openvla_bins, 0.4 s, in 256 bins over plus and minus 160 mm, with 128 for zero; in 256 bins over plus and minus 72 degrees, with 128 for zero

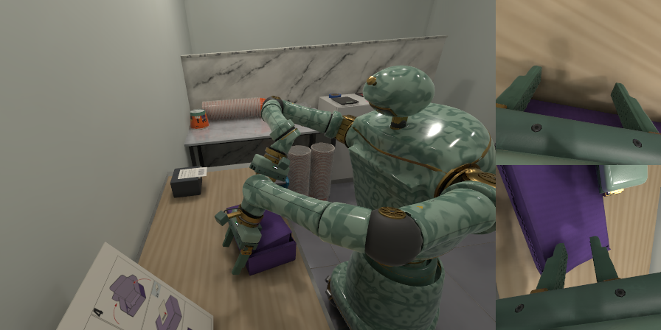R 29 97 744, -40 91 14, -83 -29 -48, 30. L -45 251 660, -36 88 31, -33 -43 84, 90. Base. Camera 567, -6 -88 -47

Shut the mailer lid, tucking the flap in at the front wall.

129 148 138 128 128 128 70 131 101 113 128 128 128 209 128 128 128
